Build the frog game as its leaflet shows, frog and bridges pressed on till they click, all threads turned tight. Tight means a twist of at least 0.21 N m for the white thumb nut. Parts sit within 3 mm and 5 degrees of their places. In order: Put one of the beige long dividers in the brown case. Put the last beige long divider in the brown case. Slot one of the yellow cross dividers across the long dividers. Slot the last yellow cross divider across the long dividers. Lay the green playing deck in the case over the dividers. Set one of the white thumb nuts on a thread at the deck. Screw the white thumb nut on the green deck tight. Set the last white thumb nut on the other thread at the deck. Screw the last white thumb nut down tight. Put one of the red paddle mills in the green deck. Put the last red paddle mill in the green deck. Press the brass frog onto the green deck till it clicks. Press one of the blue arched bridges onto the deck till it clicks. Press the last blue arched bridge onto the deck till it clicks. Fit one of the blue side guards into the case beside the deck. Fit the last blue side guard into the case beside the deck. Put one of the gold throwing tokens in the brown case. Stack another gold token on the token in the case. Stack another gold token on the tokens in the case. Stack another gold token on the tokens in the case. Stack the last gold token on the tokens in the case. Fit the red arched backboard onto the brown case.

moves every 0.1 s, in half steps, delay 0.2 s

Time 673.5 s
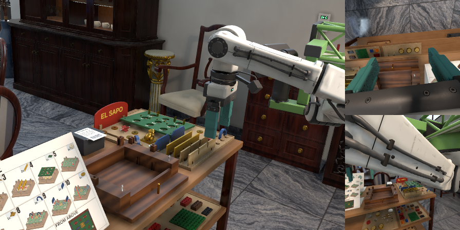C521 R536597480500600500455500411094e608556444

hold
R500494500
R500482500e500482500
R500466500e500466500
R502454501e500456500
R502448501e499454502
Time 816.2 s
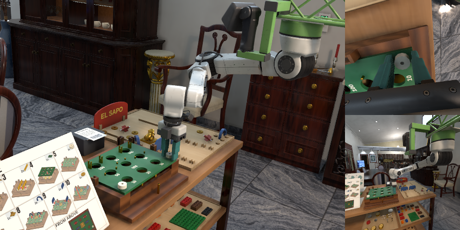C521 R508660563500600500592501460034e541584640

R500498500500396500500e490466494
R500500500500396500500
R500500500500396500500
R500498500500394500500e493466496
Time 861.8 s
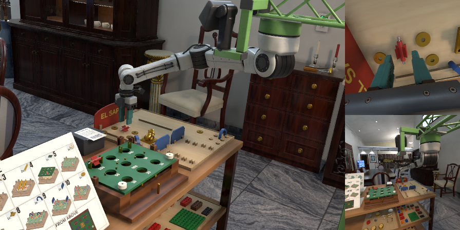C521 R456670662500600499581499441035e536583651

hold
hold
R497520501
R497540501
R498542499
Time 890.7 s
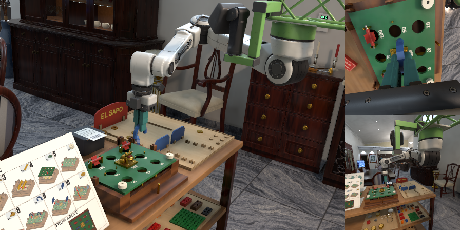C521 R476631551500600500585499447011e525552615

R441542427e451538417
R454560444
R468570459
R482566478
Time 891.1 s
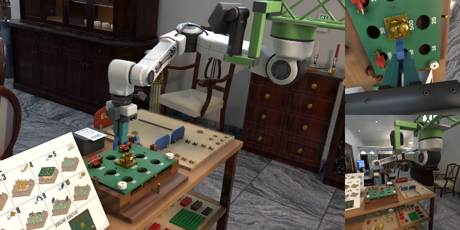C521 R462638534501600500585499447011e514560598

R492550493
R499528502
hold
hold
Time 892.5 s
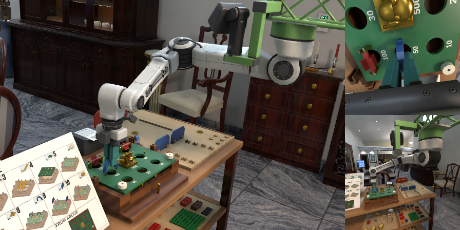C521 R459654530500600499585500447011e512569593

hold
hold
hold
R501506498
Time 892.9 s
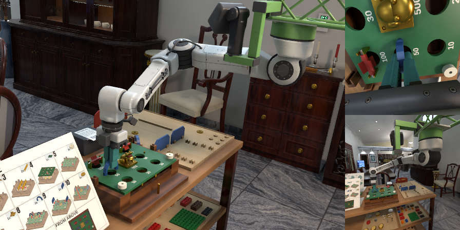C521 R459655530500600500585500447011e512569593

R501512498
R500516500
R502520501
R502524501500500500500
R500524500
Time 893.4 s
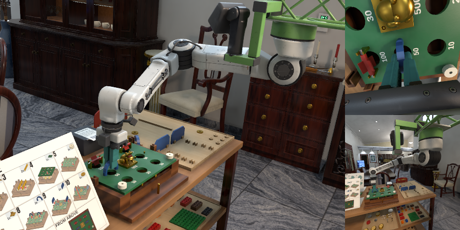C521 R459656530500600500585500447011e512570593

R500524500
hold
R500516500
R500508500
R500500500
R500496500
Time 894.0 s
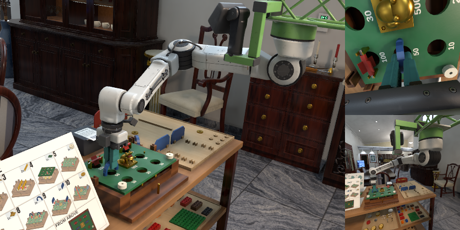C521 R459656530499600500585500447011e512570593

R500494500
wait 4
R500496500
R500498500501500498513
hold
hold
hold
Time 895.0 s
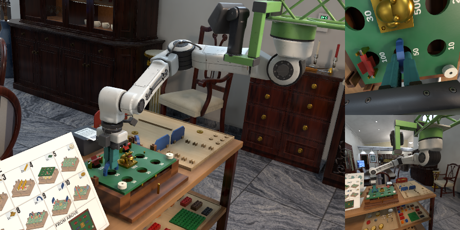C521 R459656530500600500585500447011e512570593

hold
hold
hold
hold
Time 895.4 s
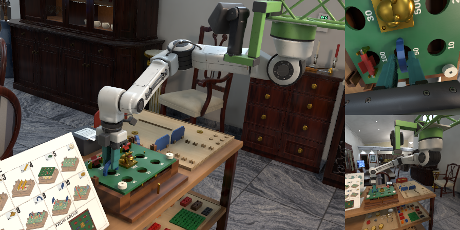C521 R459655530500600500585500447024e512570593

hold
hold
R502502501
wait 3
R500470500e501476505
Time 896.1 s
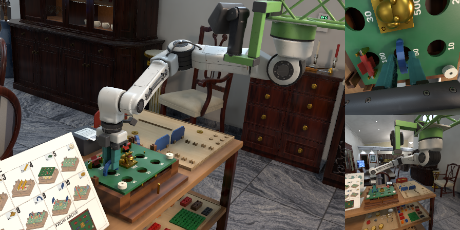C521 R459656530500600500585500447024e512570593

R502444504
R508434518
R514444540e519458543
R523458569e529462563
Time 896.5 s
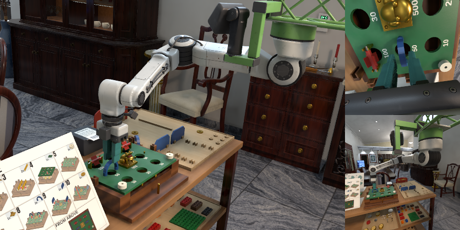C521 R460647532500600500585500447024e513564596

R529474590e541474581
R532486601e548482585
R534492602e553480581
R535496603e558484579
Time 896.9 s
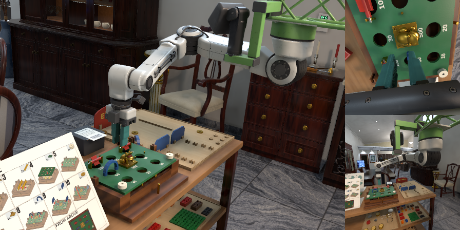C521 R466640550500600500585500447024e521558611

R534496605e559488573
R533496604e562486568
R533496604e568490567
R534496605e567490559
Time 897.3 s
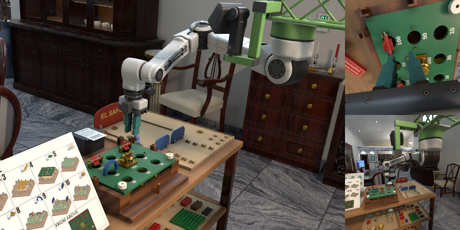C521 R474639572500600500585500447024e535555627

R535496603500500500500e569486553
R534496602e571488550
R533496604e571492545
R534496605e569494540
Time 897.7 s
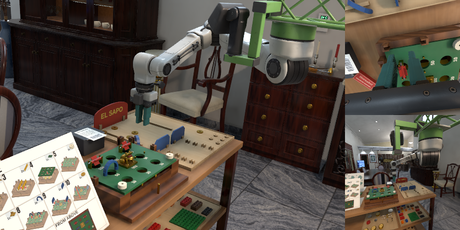C521 R482639594500600500585500447024e550552639

R535496603e568494534
R534496602e568492530
R533496604e566494526
R534496605e559500522
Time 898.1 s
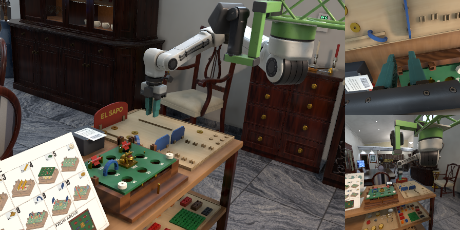C521 R490638617500600500585500447024e566551646

R535498603e556498518
R534496602e551502515
R533494604e546502512
R533496604e542504511
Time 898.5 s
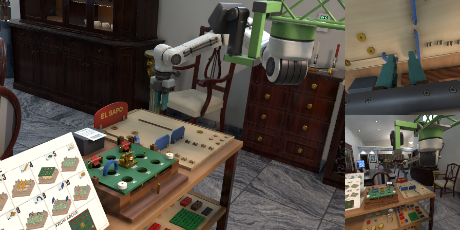C521 R498637639500600500585500447024e579551650

R534496605e539504509
R534496602e533506507
R534496602e527510506
R532500597e520512505
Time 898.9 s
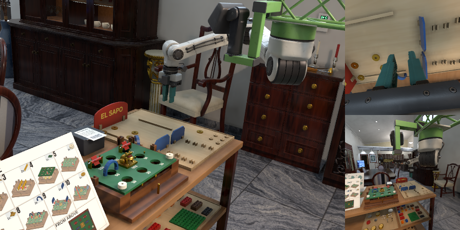C521 R505636662500600500585500447024e587552652

R528504588e511516504
R520512565e505516503
R514520540
R506516517
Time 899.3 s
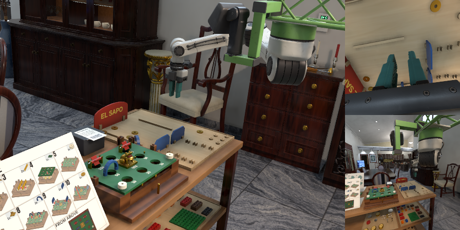C521 R512638680500600499585500447024e590555653

hold
hold
hold
R500498500
hold
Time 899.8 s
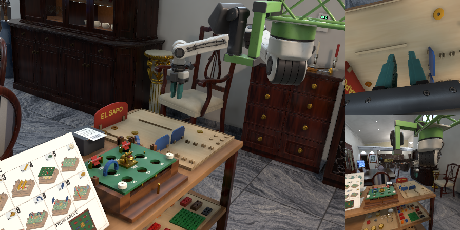C521 R513640682500600500585500447024e590557653

R498498499
R498498499
hold
R500498500
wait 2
R518496480
R535494460
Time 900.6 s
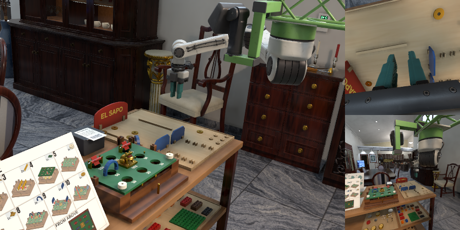C521 R512639682500600500585500447024e590557653

R551492444e557474501
R558492434e562464496
R565490427
R566492425
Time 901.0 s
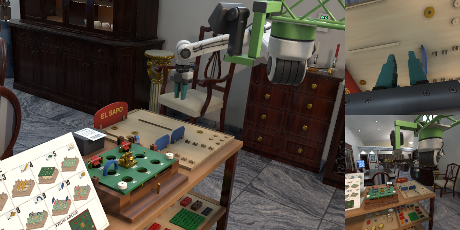C521 R520638673500600500585500447024e602551653

R561494429
R554500439e547480490
R539510453
R523516472
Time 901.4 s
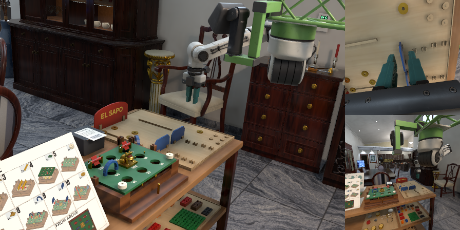C521 R533637657500600501585501447024e615546651

R512512486
hold
hold
hold
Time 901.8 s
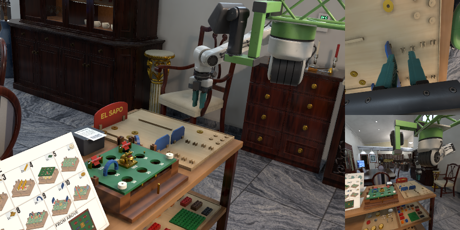C521 R538639652500600500585500447024e617547650

hold
R477508492499488502500
R453516482501478503500
R434522474501470503500
R429522471500466504500e437526510
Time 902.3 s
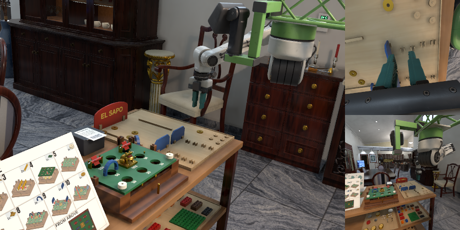C521 R534640651499600500588501452024e613549651

R427524470500464504500e432526507
R427524470500464504500e429524503
R425524471497464505500
R425522471497464505500
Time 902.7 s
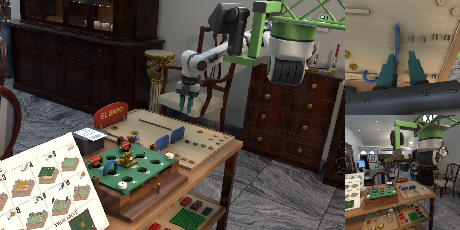C521 R519646645497600499597503475024e598555653

R427522470500466504500
R427522470500466504500
R427524470498464503500
R426524469497464505500e433528484
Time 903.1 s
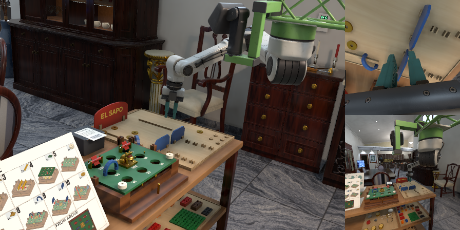C521 R503651639494600497600506502024e583562653

R426524469497464505500e429526480
R427524470498466503500e430524478
R430526469498466503500
R437528473498468503500
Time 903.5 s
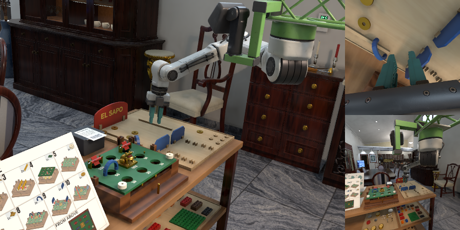C521 R486656632493599492596509528024e568568649

R454528480498478503500
R470528488499486502500
R487518495
hold
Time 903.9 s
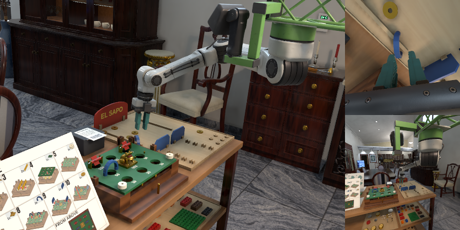C521 R474663628493599489588511547024e558575644

hold
hold
R497502498506510497500
R495504497514518492500
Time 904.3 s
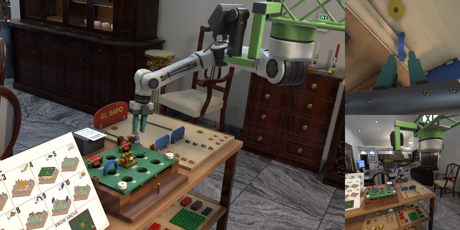C521 R473664627493599489587511548024e557575644

R496512495515518490500
R498520496512514491500e470500480
R499530497e478510485
R500536500e487516490
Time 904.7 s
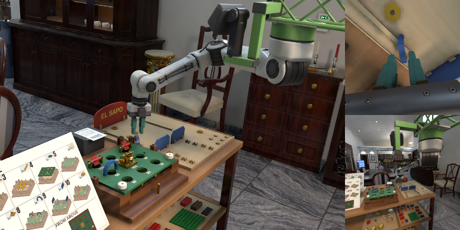C521 R472667627499600499593501538024e551575641

R502534501500502500500e494520494
R501522498e498516496
R501512498
hold
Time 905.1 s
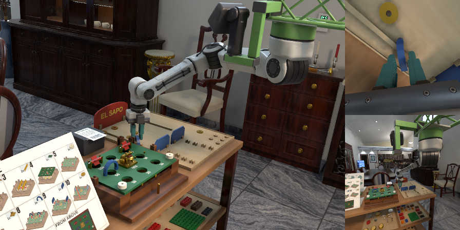C521 R472674627500600500593500536024e549578639

hold
R500498500500500500476
hold
hold
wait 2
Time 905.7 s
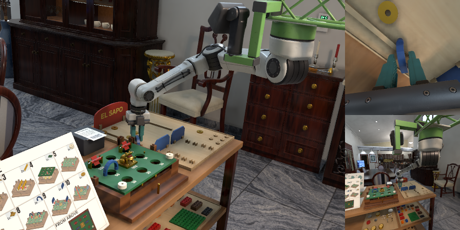C521 R472674626500600500593500536020e549579639

hold
hold
hold
R500474500
R501446498
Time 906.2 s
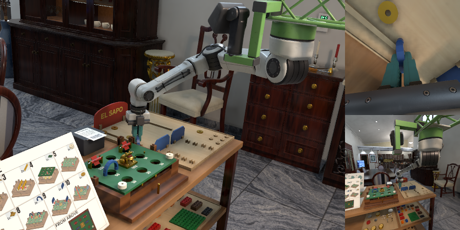C521 R472674626500600500593500536011e549579639

R503424490500504500500
R503416474500510500500
R508418454500520500500
R511428437498528499500
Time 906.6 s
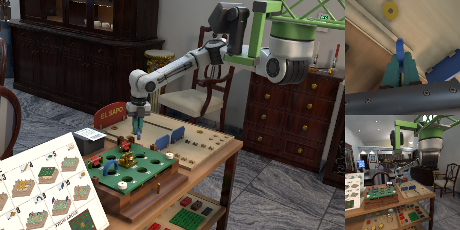C521 R473660624499600500594501533011e552570641

R512442426498532499500e489448491
R512454419499534497500
R514464416501534498500
R513472417500536500500
